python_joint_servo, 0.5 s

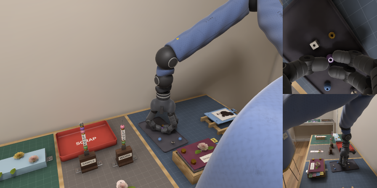R joints 119 29 -127 125 -58 9 -50, 615 -121 15, 0 0 -100, -65 -76 0, 2, tips 0 -14 158, 15 14 160, -15 8 159. Torso joints 598. Camera -28 330 609, 78 -42 -46, -48 -88 -1
arm.servo_j([2.081, 0.499, -2.221, 2.175, -1.017, 0.158, -0.866])
arm.gripper.move(0.002)
arm.move_thumb(0.000, -0.014, 0.158)
arm.move_index(0.015, 0.014, 0.160)
arm.move_middle(-0.015, 0.008, 0.159)
torso.move(0.598)

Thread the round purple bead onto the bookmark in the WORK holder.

arm.servo_j([2.101, 0.505, -2.209, 2.179, -1.029, 0.182, -0.865])
arm.gripper.move(0.000)
arm.move_thumb(0.000, -0.011, 0.157)
arm.move_index(0.015, 0.010, 0.158)
